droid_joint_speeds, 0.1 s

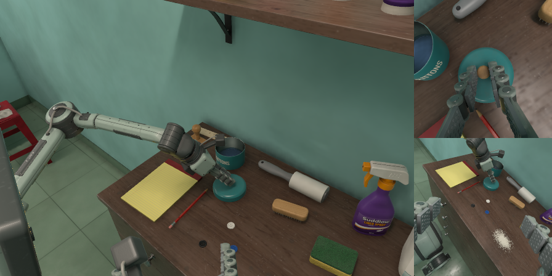R joints 46 92 35 122 -44 92 14, 281 -256 334, 64 56 -53, 69 -72 7, 116. L joints 107 26 -93 99 -102 70 54, 632 -29 56, 52 -23 -82, -41 -91 0, 19. Torso joints 237. Camera 147 -477 743, 53 56 -63, 68 -73 -8

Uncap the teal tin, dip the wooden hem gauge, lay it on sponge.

[0.00, 0.00, 0.00, 0.00, 0.00, 0.00, 0.00, 0.00, 0.00, 0.00, 0.00, 0.03, -0.03, 0.00, 0.04, 0.59, 0.000]
